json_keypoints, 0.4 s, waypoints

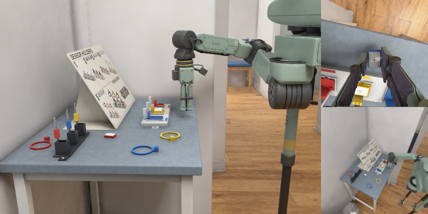R 489 -259 49, -1 0 -100, 11 99 0, 25. Base. Camera 869 892 369, -23 -94 -26, -97 24 -2
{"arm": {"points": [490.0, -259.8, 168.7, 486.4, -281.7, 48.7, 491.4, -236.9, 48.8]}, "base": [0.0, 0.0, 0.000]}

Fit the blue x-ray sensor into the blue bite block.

{"arm": {"points": [549.9, -248.4, 181.2, 542.9, -261.0, 60.4, 551.4, -222.7, 62.3]}}
